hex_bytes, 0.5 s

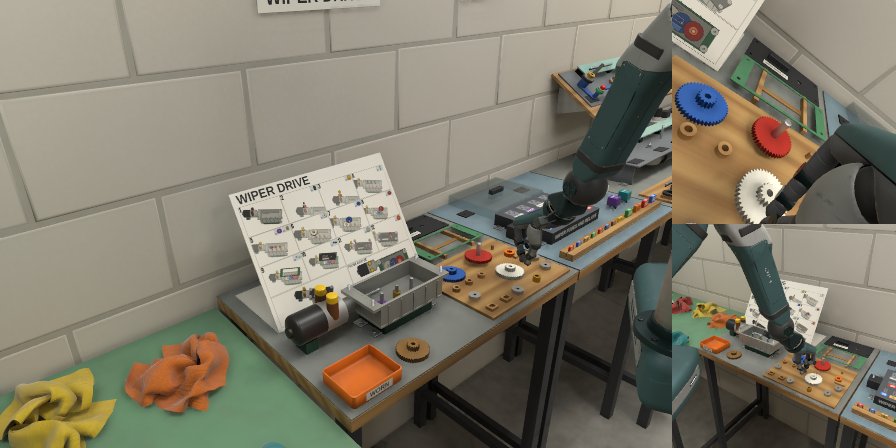R 401 547 980, 0 100 0, -34 0 94, 0, tips 15 39 124, 16 53 126, 6 43 74. Base. Camera 1472, -2 41 91, 100 4 0

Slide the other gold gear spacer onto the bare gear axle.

70D7E88418048568F6DA48007578027F28BC7F7800800800800800800
